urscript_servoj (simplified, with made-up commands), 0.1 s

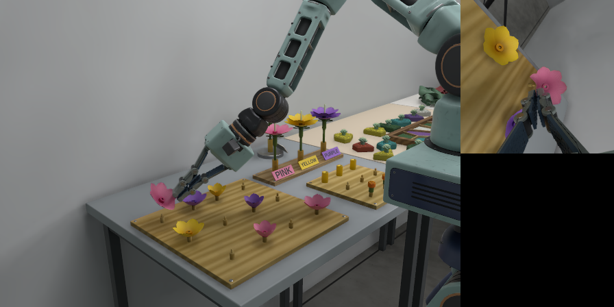R joints 16 55 40 122 -12 -23 -134, 524 290 74, 45 59 -67, 35 58 74, 2. Torso joints 383. Base. Camera -254 817 475, 71 -62 -32, -67 -75 -4
servoj([0.2815, 0.9608, 0.6935, 2.1318, -0.2087, -0.3987, -2.3456])
rq_move(250)
set_torso([0.383])
set_base([0.000, 0.000, 0.0000])

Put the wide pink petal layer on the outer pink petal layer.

servoj([0.2907, 0.9292, 0.7075, 2.1411, -0.2059, -0.3799, -2.3316])
rq_move(255)
set_base([0.000, 0.000, -0.0001])
